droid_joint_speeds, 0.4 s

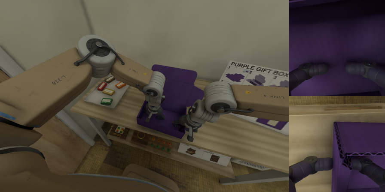R joints 97 9 -108 99 -68 -9 90, 403 -84 17, 19 8 -98, 0 100 9, 12, tips 0 -12 126, 0 17 131. L joints 103 -2 -124 86 -56 2 82, 437 81 -2, 18 -1 -98, 10 99 1, 22, tips 0 20 127, 0 -19 127. Torso joints 427. Base. Head 19 45. Camera 103 26 519, 67 23 -71, 33 -94 0

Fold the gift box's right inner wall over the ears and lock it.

[0.00, 0.00, 0.00, 0.00, 0.00, 0.00, 0.00, 1.00, 0.000, 0.000, 0.000, 0.000, -0.003, -0.002, 0.03, 0.00, 0.02, 0.02, -0.02, 0.02, 0.01, 0.78, 0.000, 0.000, 0.000, 0.000, 0.000, 0.000, 0.000, 0.000, 0.000, 0.000, 0.00, 0.00]
